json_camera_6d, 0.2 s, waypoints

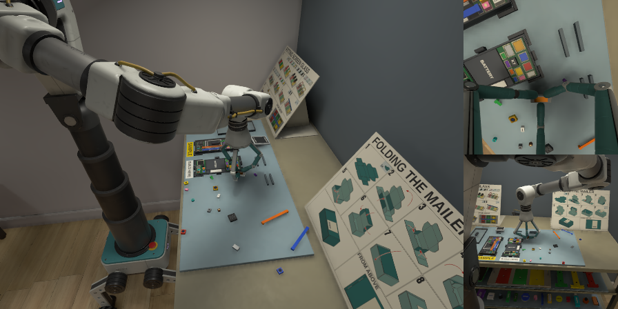R 28 80 909, 5 81 58, 71 38 -59, 15, tips 0 -13 166, 12 5 166, -14 8 168. Base. Camera 633, -4 -79 -61
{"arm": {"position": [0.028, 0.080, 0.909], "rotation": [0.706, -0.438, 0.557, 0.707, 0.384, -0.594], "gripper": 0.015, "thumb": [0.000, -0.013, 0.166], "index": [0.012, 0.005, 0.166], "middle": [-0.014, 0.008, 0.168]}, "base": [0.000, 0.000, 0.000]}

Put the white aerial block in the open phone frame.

{"arm": {"position": [-0.029, 0.065, 0.932], "rotation": [0.511, -0.499, 0.700, 0.859, 0.260, -0.442], "gripper": 0.000, "thumb": [0.000, -0.012, 0.166], "index": [0.009, 0.006, 0.166], "middle": [-0.009, 0.005, 0.165]}, "base": [0.000, 0.000, 0.000]}
